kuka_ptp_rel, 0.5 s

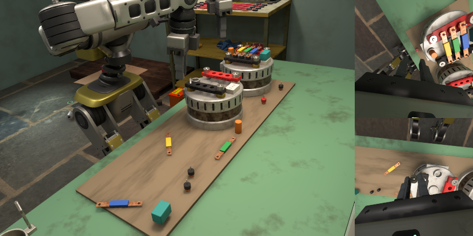R joints 109 28 -95 99 -67 96 -129, 399 -89 1018, -12 -4 -99, -34 94 0, 19. L joints 110 67 -87 125 -71 102 -69, 330 251 1032, 0 0 -100, 77 -64 0, 29. Torso joints 370. Base. Camera 890 -689 1338, -56 64 -52, 79 61 -10

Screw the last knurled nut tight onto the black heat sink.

R: PTP_REL {A1 -2.07, A2 -7.08, A3 2.29, A4 -3.33, A5 -4.43, A6 2.54, A7 -30.52}
R: GRIP(13.0)
L: PTP_REL {A1 0.05, A2 -0.08, A3 0.03, A4 -0.04, A5 0.06, A6 0.05, A7 0.05}
L: GRIP(29.7)
